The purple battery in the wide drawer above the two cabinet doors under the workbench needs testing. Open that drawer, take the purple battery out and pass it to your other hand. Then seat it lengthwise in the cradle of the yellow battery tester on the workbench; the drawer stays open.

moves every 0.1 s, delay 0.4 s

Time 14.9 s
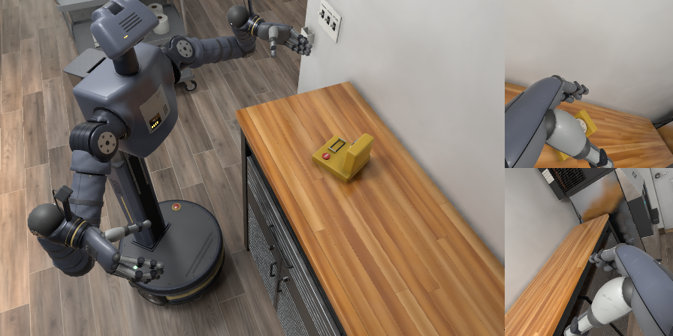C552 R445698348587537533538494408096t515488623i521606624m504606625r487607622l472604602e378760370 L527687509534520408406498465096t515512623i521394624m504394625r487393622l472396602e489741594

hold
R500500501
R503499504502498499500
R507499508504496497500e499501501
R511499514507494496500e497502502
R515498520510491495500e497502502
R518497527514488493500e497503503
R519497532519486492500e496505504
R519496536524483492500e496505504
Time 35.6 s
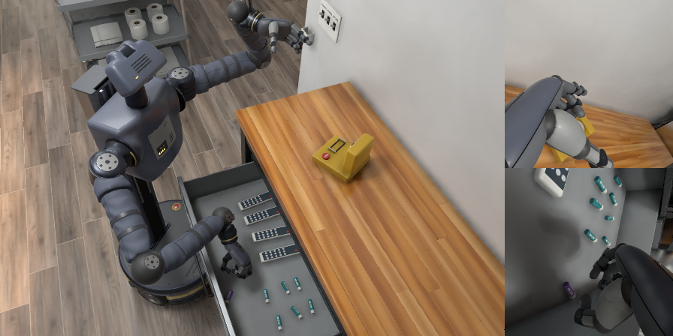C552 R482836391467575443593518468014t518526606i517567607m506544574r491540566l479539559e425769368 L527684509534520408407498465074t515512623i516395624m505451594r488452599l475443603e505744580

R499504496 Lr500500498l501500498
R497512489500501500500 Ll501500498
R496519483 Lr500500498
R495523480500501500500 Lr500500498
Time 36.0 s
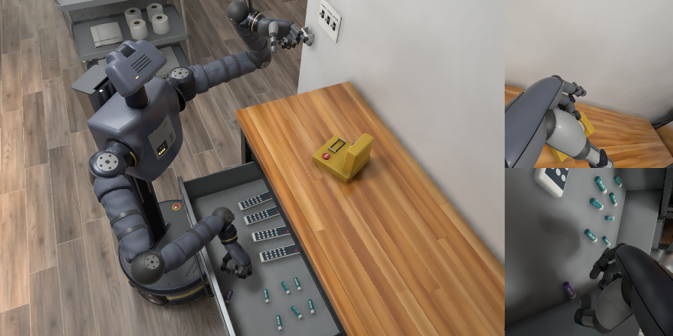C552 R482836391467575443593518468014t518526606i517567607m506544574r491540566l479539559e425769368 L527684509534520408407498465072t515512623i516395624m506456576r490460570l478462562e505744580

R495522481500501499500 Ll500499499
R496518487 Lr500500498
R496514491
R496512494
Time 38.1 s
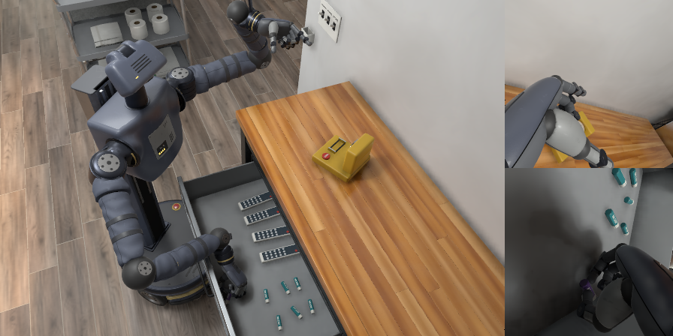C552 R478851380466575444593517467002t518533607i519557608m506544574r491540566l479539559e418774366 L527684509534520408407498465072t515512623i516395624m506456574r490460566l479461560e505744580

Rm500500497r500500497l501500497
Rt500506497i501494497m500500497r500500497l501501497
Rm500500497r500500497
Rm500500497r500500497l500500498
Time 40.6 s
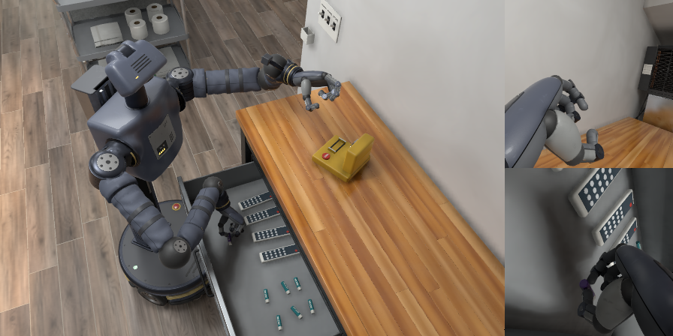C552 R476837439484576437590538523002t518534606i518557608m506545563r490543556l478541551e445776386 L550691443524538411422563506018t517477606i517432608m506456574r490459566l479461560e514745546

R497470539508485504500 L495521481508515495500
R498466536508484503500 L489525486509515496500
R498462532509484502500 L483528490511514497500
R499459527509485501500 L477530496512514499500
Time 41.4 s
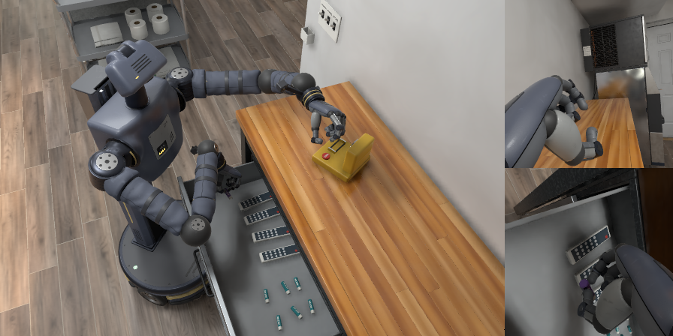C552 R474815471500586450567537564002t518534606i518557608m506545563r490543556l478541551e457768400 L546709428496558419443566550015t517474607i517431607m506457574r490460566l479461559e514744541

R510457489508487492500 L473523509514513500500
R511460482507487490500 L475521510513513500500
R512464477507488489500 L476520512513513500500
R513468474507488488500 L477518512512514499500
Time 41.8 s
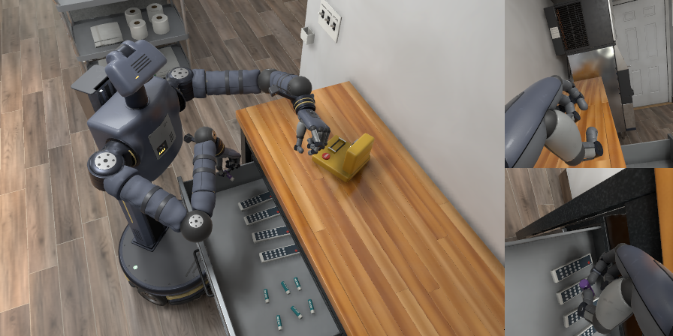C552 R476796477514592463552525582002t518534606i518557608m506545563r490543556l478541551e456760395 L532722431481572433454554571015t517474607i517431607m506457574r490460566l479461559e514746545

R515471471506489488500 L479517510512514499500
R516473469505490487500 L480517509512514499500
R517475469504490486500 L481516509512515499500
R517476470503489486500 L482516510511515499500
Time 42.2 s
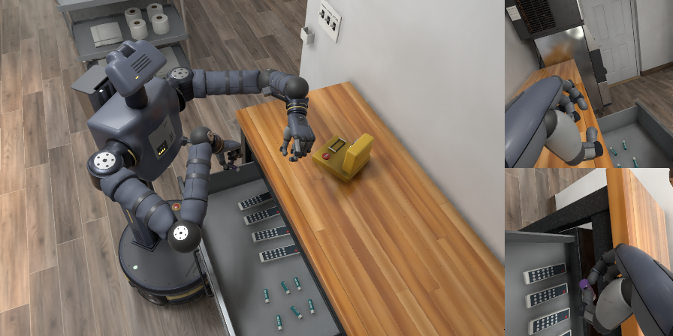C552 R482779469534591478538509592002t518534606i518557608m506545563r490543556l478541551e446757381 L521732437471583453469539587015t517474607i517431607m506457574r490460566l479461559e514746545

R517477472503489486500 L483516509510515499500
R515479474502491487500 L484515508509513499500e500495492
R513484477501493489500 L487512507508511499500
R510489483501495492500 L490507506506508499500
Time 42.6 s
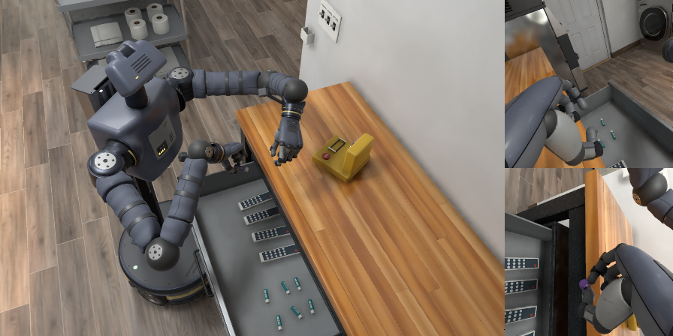C552 R490767457554584491523495597002t518534606i518557608m506545563r490543556l478541551e432759370 L513739441464590475490523597015t517474607i517431607m506457574r490460566l479461559e514745541

R505495492
R501499498500500499500
L501500501
L500500501
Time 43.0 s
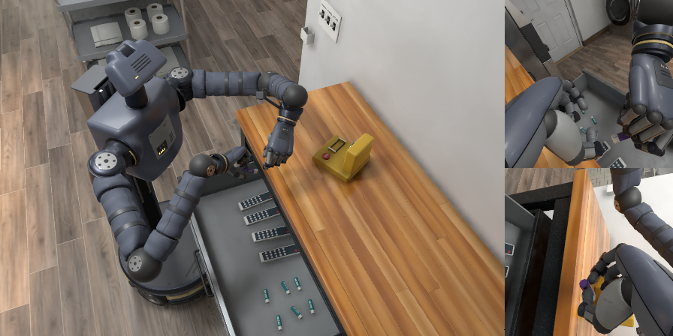C552 R496759447568574501510490599002t518534606i518557608m506545563r490543556l478541551e423761365 L506745445463592493508511599015t517474607i517431607m506457574r490460566l479461559e514744539

hold
R500500500 L499501500
L497507499
L494515499500499501500
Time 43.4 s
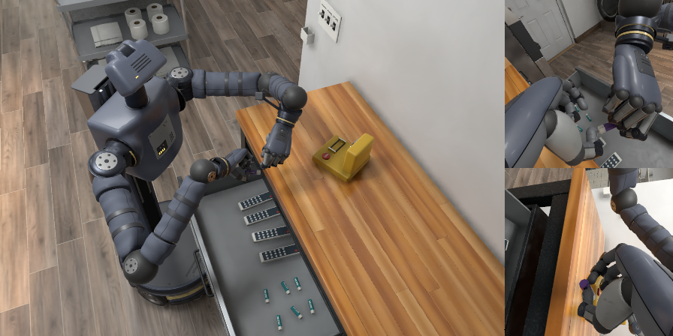C552 R497758446569572502509489599002t518534606i518557608m506545563r490543556l478541551e422761365 L506745446463593495510509599015t517474607i517431607m506457574r490460566l479461559e514744538

L492522499500498502500
L492524498500498502500
L493521499
L493516499500499501500
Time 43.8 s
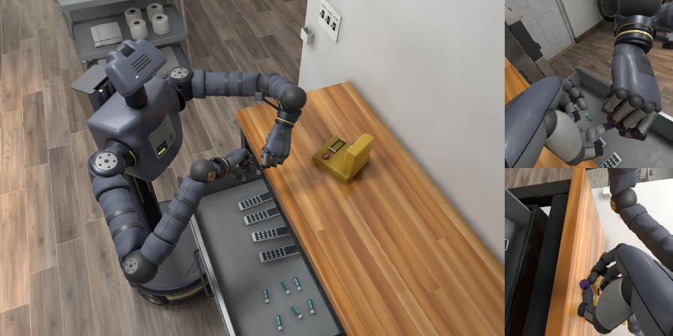C552 R497758446569572502509489599002t518534606i518557608m506545563r490543556l478541551e423761365 L505747446463593495509509599015t517474607i517431607m506457574r490460566l479461559e514746539

L494513499
L495511499
L497507500
hold
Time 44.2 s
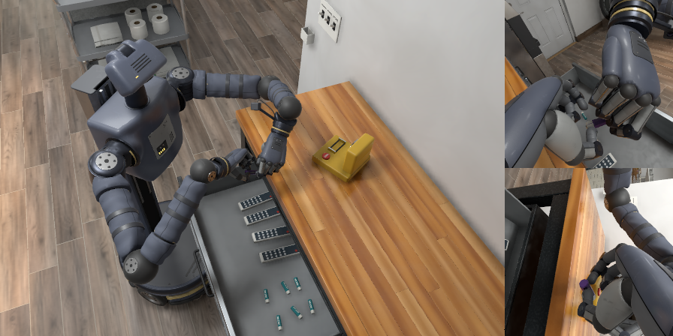C552 R497758446569572502509489599002t518534606i518557608m506545563r490543556l478541551e423761365 L501757445460592494507510599015t517474607i517431607m506457574r490460566l479461559e514752542

hold
Lt500496500i500503500
Rt501504499i501496499 Lt501495500i501505500
hold
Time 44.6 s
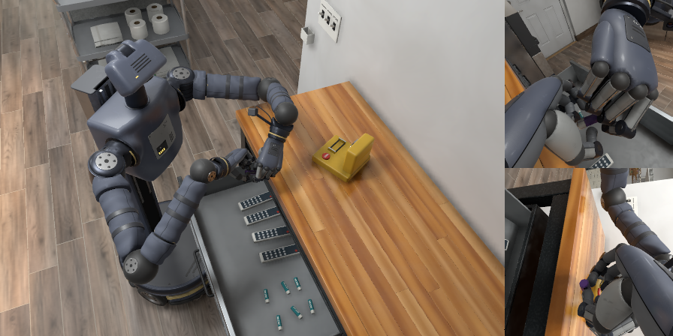C552 R497758446569572502509489599002t517534606i519557608m506545562r490543556l478541551e423761365 L500760445460591494506510599015t517474607i517431607m506457574r490460566l479461559e514754542

Rt500501503i500499503m500499512r500497510l501498508 Li500505500
Rt499502502 Lt500499500i500505500
Rt499503502r500498509 Lt500499500
Rt500502500 Lt500498500i501505500
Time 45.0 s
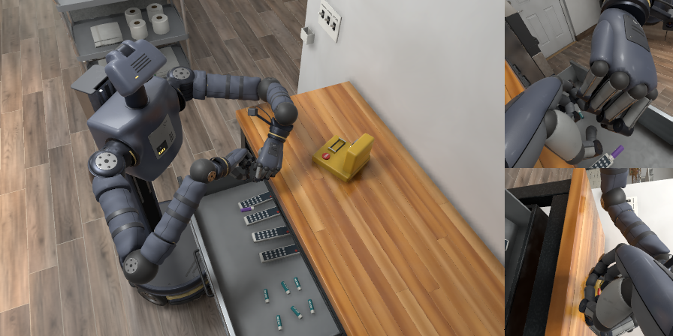C552 R497758446569572502509489599000t518539604i520552605m506545562r490543556l478541551e423761365 L500760445460591494506510599010t517471607i518434608m506457574r490460566l479461559e514754542

Rt500502498i500497498m500500499r500501500 Lt500497500i501505500
Rt501502498m500500497r500500498l500500498 Lt500496500i501505500
Rr500500497 Li500505500
Rm500500497r500500497l500500497 Lt500497500i500505500
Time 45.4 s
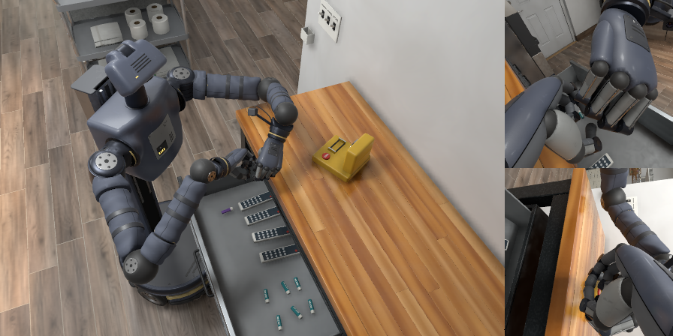C552 R497758446569572502509489599000t517540607i519552609m506544574r490540566l479539559e423761365 L500760445460591494506510599005t518468607i518440608m506457574r490460566l479461559e514754542

Rm500500497r500500497 Lt500497500i501505500
Rr500501498l500501498 Lt500497500i501504500
Rm500500498 Lt499497500
R500497500r500501499 L500497500t500496500
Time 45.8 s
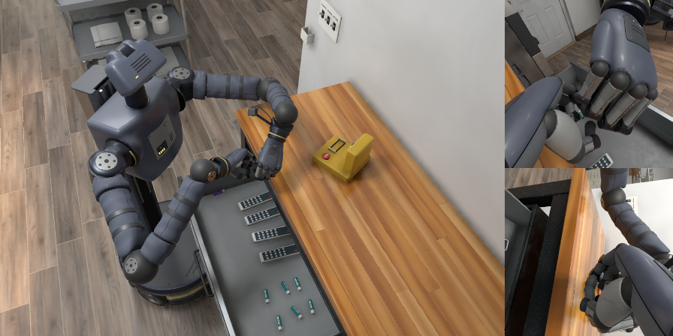C552 R497758446569572502509489599000t517540606i519551608m507544571r490540563l479539557e423761365 L500760445460591494506510599000t518465607i519446608m506457574r490460566l479461559e514754542

R500492500e500492500 L500492500t500495499e500492500
R500485500e500485500 L500485500t501499499i500501499e500485500
R499480500e500480500 L499480500t500498498i500503498m500500498r500500499l500500499e500480500
R499477501e501479500 L499477501m500500497r500500497l500500497e500479499
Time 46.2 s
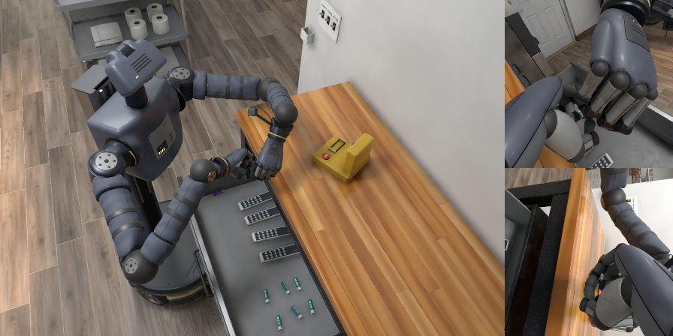C552 R497758446569572502509489599000t518540606i519551608m507544568r490541561l478540555e423761365 L500760445460591494506510599000t517462607i520449608m506457574r490460566l479461559e514754542

R500475500t500502499e501477500 L500475500m500500497e500477499
R500477500e501478500 L500477500m500500497r500500497e500478500
R500481500e500481500 L500481500m500500497r500499498l501499498e500481500
R500481500i500499499e500481500 L500482500r500499498e500482500
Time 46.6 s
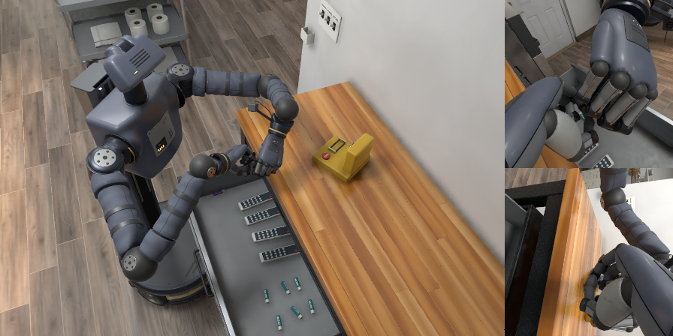C552 R497751446569572502509489599000t518540606i519551608m507544568r490541561l478540555e423753365 L500753445460591494506510599000t518461607i519449608m506457573r490460565l478461559e514746542

R500481500i501499499e500481500 L500481500e500481500
R500481500e500482500 L500482500e500482500
R500482500t501501499e500482500 L500482500e500482500
R500482500e500482500 L500482500i500502499e500482500
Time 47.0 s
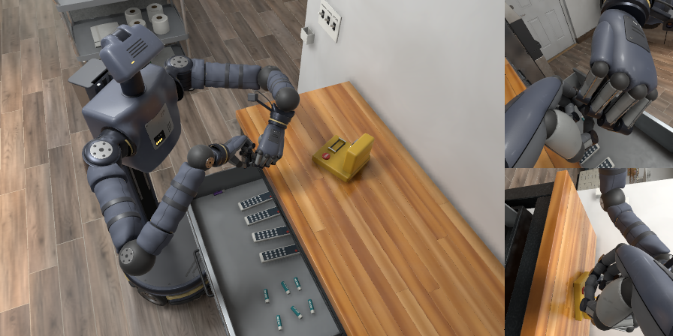C552 R497742446569572502509489599000t517540606i519551608m507544568r490541561l478540555e423744365 L500744445460591494506510599000t517461606i519449608m506457569r490459562l479460556e514737542

R500483500t500501499e500483500 L499483500e500483500
R500483500e500483500 L500483500e500483500
R500483500e500483500 L500483500i500501499e500483500
R500482501i500498499e500483500 L500482500e500483500
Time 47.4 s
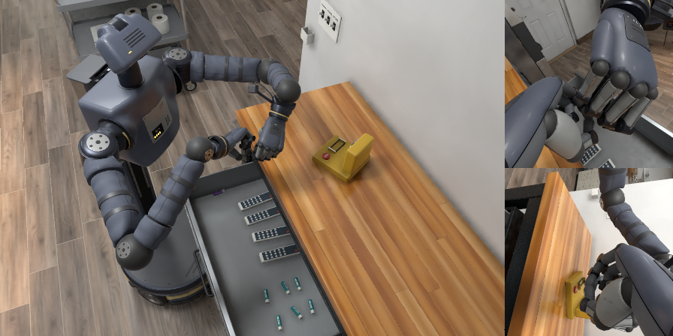C552 R497734446569572502509489599000t518540606i520552608m507544568r490541561l478540555e423736365 L500736445460591494506510599000t517461606i519449608m506457569r490459561l479460555e514729542

R500481500e500481500 L499481500e500482500
R499482500e499482500 L499482501e500482501
R499481500e499481500 L500481501e500480501
R500479500e500478500 L500479500e500478500
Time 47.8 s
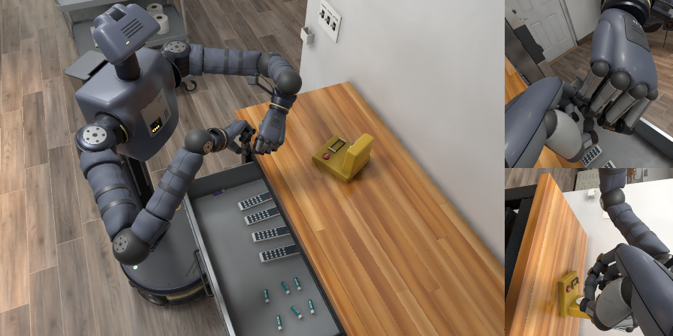C552 R497726446569572502509489599000t517540606i520551608m507544568r490541561l478540555e423729365 L500729445460591494506510599000t517461606i519449608m506457569r490459561l479460555e514722542

R500479501e500479500 L500480500e500479500
R500482500e499481500 L500482500e500481501
R500486500e498483500 L500486500e500483501
R500491500e498489500 L500491500e501489501
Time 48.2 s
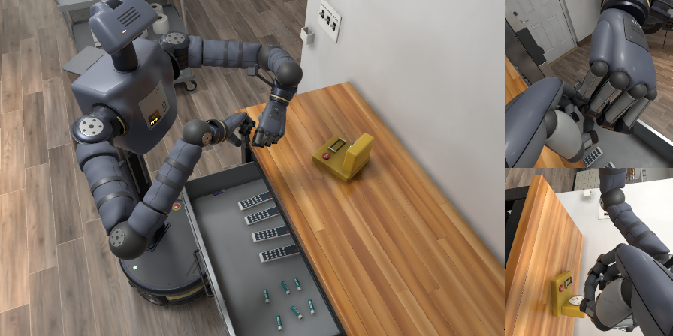C552 R497718446569572502509489599000t517540606i520551607m507544568r490541561l478540555e423720365 L500720445460591494506510599000t517461606i519449608m506457569r490459561l479460555e514713542

hold
Lt501499499i501501499
R500500500
Lt500499499
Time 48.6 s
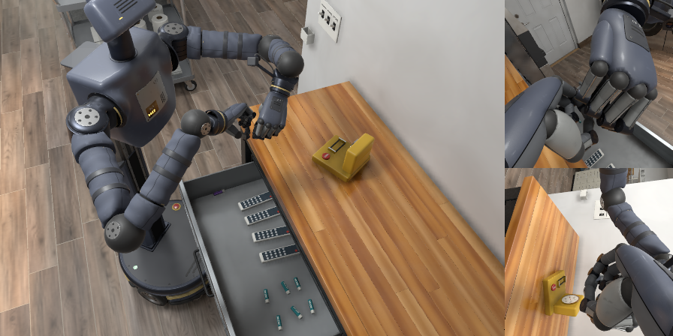C552 R497711446569572502509489599000t517539606i520551607m507544568r490541561l478540555e423713365 L500713445460591494506510599000t517461606i519449608m506457569r490459561l479460555e514707542

hold
R497501500501501501500i500499500 L502498503t500499499i500501499
R489509498503504504500t499492504i498508503m500500502r500500501l500499501 L509496512498499500500t500504500i499496500m500500501r500500501l500501501
R482517497505508508500t497480508i497523507m500500504r500500502l500500502 L516496521496498499500t500510502i498487501m500500504r500500502l500500502
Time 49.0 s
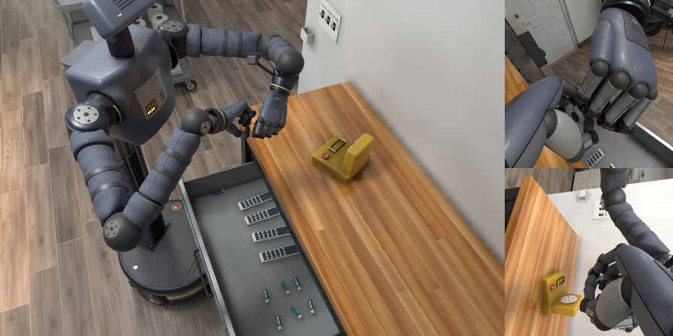C552 R497711446569572502509489599000t517539606i520551607m507544568r490541561l478540555e423714365 L500713445460591494506510599000t518461606i520449608m506457569r490459561l479460555e514707542

R479522501506511510500t496474507i496529506m500500506r499501503l500500502 L519502528494496499500t500511499i498483500m500500505l500500503
R480524507507512511500t498481503i497524503r499500503l500500502 L517511531492496499500t500511500i498486500r500500502
R485525513507512512500t500488500l500500502 L513521530491495499500r500500502
R489525517508512512500 L509528526490495499500i499498500m500500501r500500502l500501501
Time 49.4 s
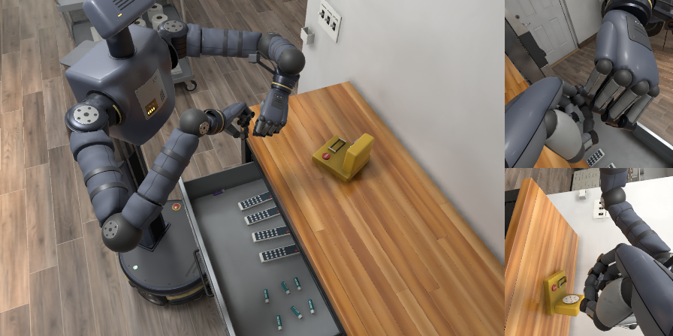C552 R494714445566575501513487598000t517536608i519555609m507544569r490541561l478540556e419715363 L502712448460591492505511599000t518462606i520447607m506457569r490459562l479460556e514708547

R491525518508512512500r500499501 L506533521489495498500r500500502
R491525518508513512500l501499501 L502535515488494498500l500501501e479524539
R490525517507513512500r500499501 L497537509487493498500
R489525517507512511500 L494536503487493498500
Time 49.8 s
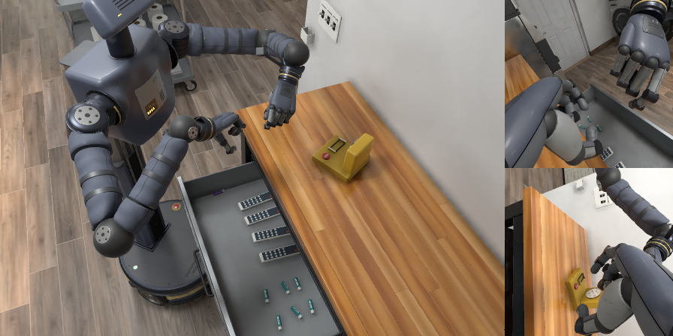C552 R486726449551586499535480591036t515512613i515583614m507544574r490541565l478540558e418719364 L509720461464590476498525597016t517475606i517431608m506457574r490459565l479460558e509717564

R490526518508512511500 L493531497488493498500
R491529518508512512500 L494524494490494499500
R491535518508512512500 L496512495
R491541518507512511500 L499503498
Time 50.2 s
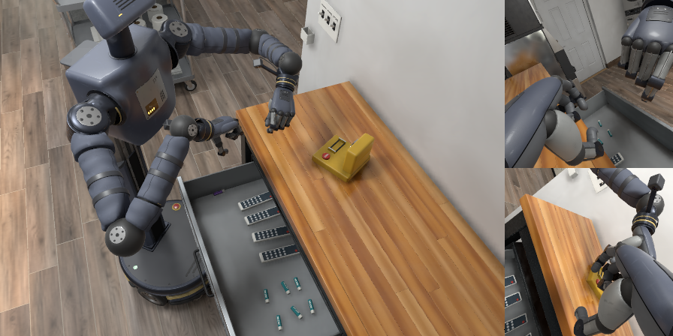C552 R482736456537593500553478582037t515511613i515583614m507544574r490540566l479539559e422726368 L509733464469586459491541591016t518475606i517431607m506457574r490459566l478461559e499728579

R491545517506511510500
R492548516506510509500
R493549516506509508500
R493550516505509508500
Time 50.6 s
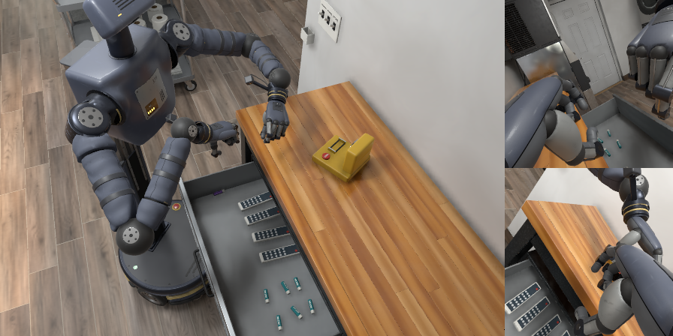C552 R477750464521598506570480569037t515511613i515583614m507544574r490540566l479539559e423738375 L507741462473581447486551585016t518475606i517431607m506457574r490459566l478461559e495732582

R493550516505508508500
R494550515505508508500
R494550515505509508500
R493550514505508507500e481520516
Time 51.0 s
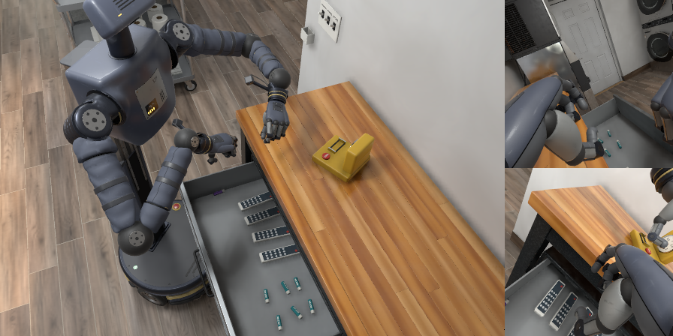C552 R473770471509599513581485556037t515511613i515583614m507544574r490540566l479539559e417752382 L507741462473581448486551585016t518475606i517431607m506457574r490459566l478461559e495732582

R493551512505507506500e481516514
R494551509504507505500
R494551507503506505500
R495552504503504504500
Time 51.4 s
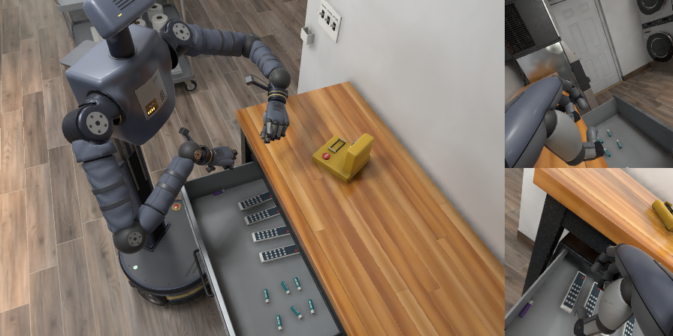C552 R470792478499598519589493545037t515511613i515583614m507544574r490540566l479539559e408762389 L507741462473581448486551585016t518475606i517431607m506457574r490459566l478461559e495732582

R496552502502503503500
R496549501501502502500
R496540500501502501500
R497529499e496504506
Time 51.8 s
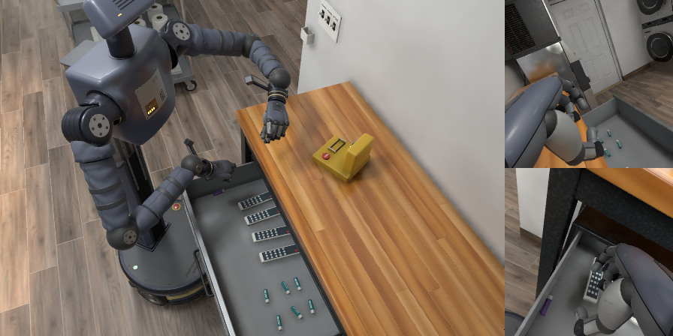C552 R467814482493597525593498536037t515511613i515583614m507544574r490540566l479539559e401768395 L507741462473581448486551585016t518475606i517431607m506457574r490459566l478461559e495732582

R499515500
hold
R500500500
hold
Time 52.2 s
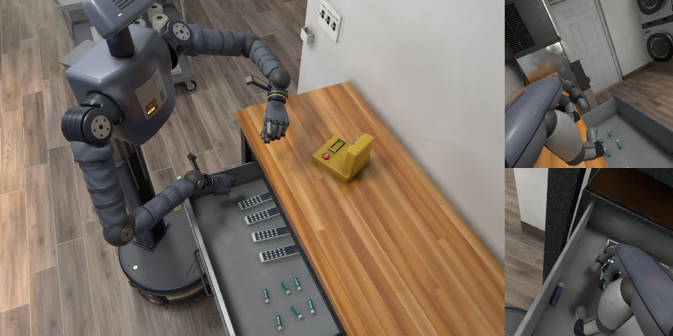C552 R465833482490596527594500533037t515511613i515583614m507544574r490540566l479539559e397771399 L507741462473581448486551585016t518475606i517431607m506457574r490459566l478461559e495732582

R499502502501500501500
R498511508501499501500
R497520514502497501500
R495524517502496501500
R496523516502497500500
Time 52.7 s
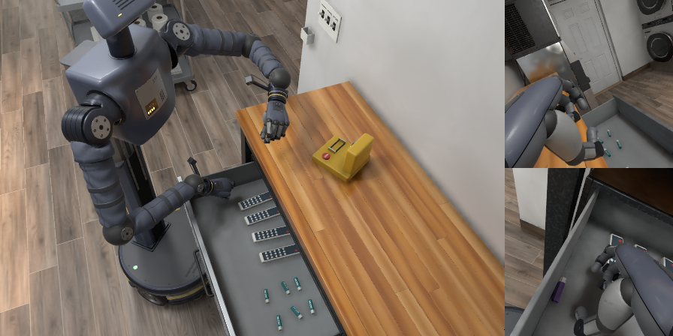C552 R465836482491596527594500533037t515511613i515583614m507544574r490540566l479539559e397772400 L507741462473581448486551585016t518475606i517431607m506457574r490459566l478461559e495732582

R497520511501498500500
R498516506 L499500500
R499513504
R498512503t500503497i500497498
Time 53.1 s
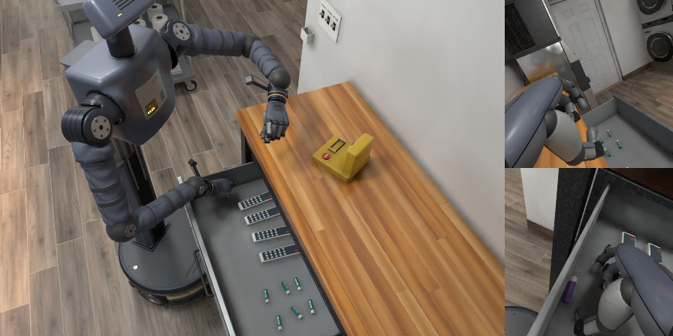C552 R463845489488595530593500537037t515511613i515583614m507544574r490540566l479539559e399774406 L507741462473581448486551585016t518475606i517431607m506457574r490459566l478461559e495732582

R499508502t500503500i500496500m500500499
R500505502t501505494i501495494m499500500
R500503501i501496495
R499504500
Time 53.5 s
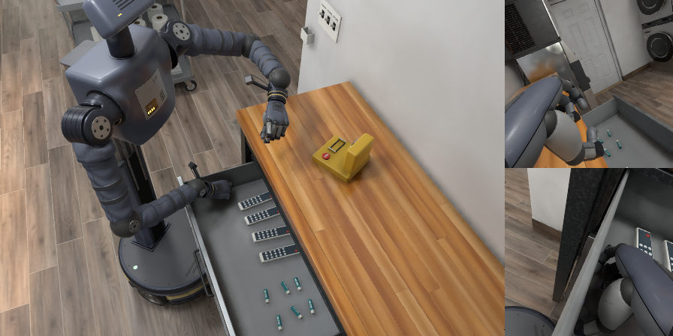C552 R463851491487595530592500538036t515512613i515582613m507544574r490540566l479539559e400775409 L507741462473581448486551585016t518475606i517431607m506457574r490459566l478461559e495732582

Rt500499501i500500499
Rt500501502i500498500m501500499r500500499l500500499
Rt500504501i500495499m501500497r500500497l500500497
Rt500506500i500494499l501500497
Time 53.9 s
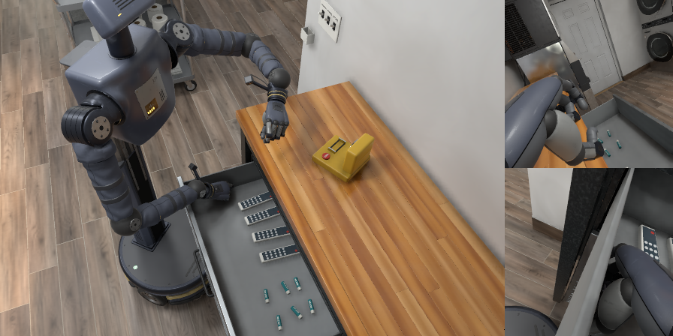C552 R462853492487595530592500538030t516516607i516578608m506544574r490540566l479539559e400776410 L507741462473581448486551585016t518475606i517431607m506457574r490459566l478461559e495732582

Rt500506499i501494498m500500497r500500497
Rt500507497i501494498m500500497r500500497l501501498
R500498500m500500497l501501498
R500489499m500500497r500500497l500500498
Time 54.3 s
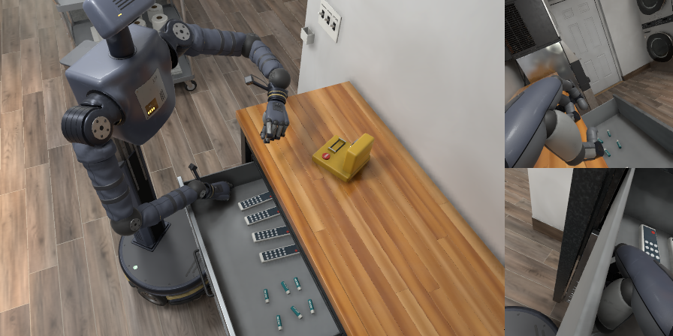C552 R462853492487595530592500538029t516516608i516577608m506544572r490540564l478539558e400776410 L507741462473581448486551585016t518475606i517431607m506457574r490459566l478461559e495732582

R501480498m500500497r500501497l500500498
R502475498501501500500
R502472496502502501500t500505499m500500497r500501497l500501498e501494486
R503466494505505503500
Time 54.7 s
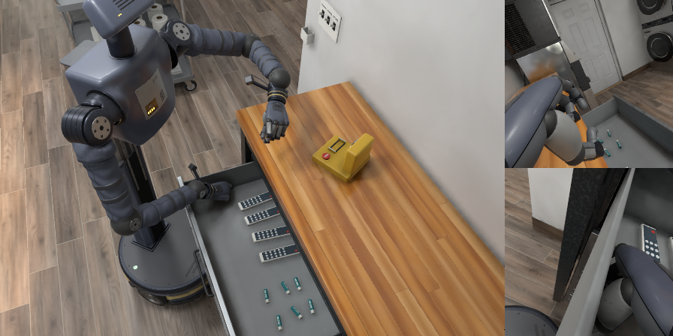C552 R462852492487595530592500538028t516518607i516577608m506544569r490540561l479540555e399776410 L507741462473581448486551585016t518475606i517431607m506457574r490459566l478461559e495732582

R506460491508509505500m500500497r500501498l500501498
R507455490510511506500
R506453489511511506500
R506452489511511506500m500501499r500502499l500501499
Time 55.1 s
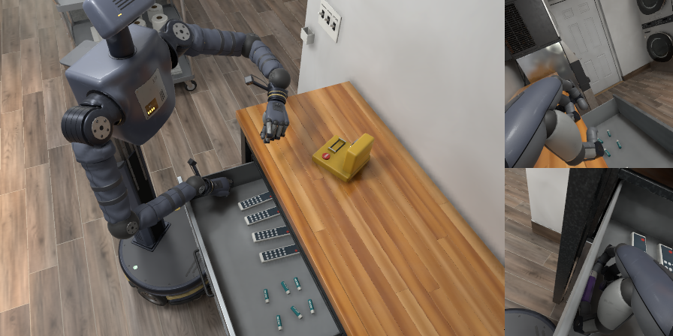C552 R463839490487593534594501535028t516518607i516577608m506544565r490541557l478541552e399773404 L507741462473581448486551585016t518475606i517431607m506457574r490459566l478461559e495732582

R506452489511511507500e496491483
R505452490512510507500e499490484
R505452490512509507500
R505452490512508507500
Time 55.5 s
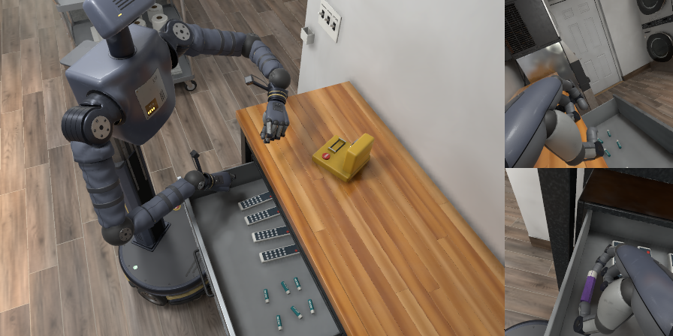C552 R466822486486587548598504521028t516518607i516577608m506544563r490541556l478541551e395770397 L507741462473581448486551585016t518475606i517431607m506457574r490459566l478461559e495732582

R506452490513507507500
R506453490514506508500
R508453489515505507500
R510454488516504506500
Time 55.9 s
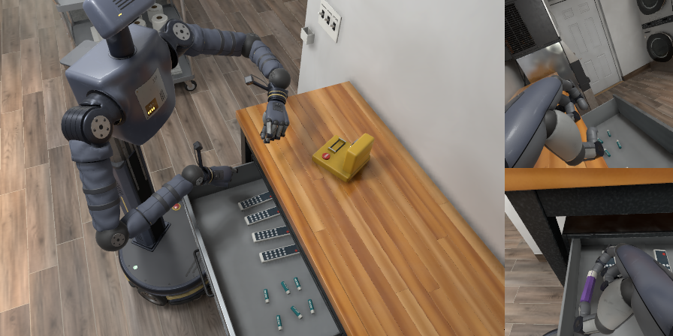C552 R468798482486574565599513507028t516518607i516577608m506545563r490543556l478542550e395766391 L507741462473581448486551585016t518475606i517431607m506457574r490459566l478461559e495732582

R513455487517503505500
R516457485517503503500
R519458484517503502500
R523462482517502501500
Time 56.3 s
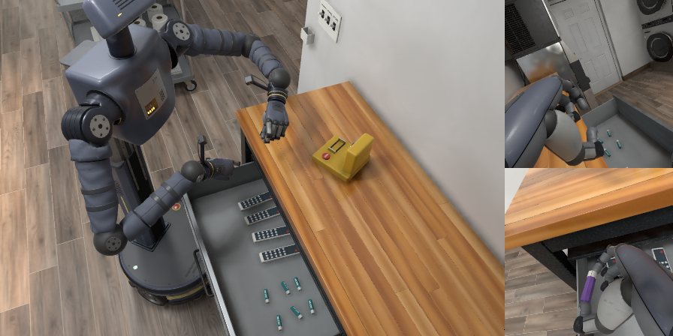C552 R471780479485559579598522503028t516518607i516577608m506545563r490543556l478542550e397762385 L507741462473581448486551585016t518475606i517431607m506457574r490459566l478461559e495732582

R527466480517501499500
R531473478517501498500
R534480478517502497500
R534492479517504497500
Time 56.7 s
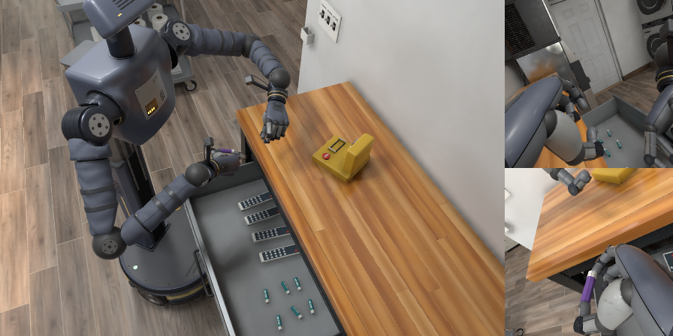C552 R478760473486538592597526504028t516518607i516577608m506545563r490543556l478542550e399757381 L507741462473581448486551585016t518475606i517431607m506457574r490459566l478461559e495732582

R532502481516504498500
R527510484513503499500
R520511488510503499500
R510507495505502499500
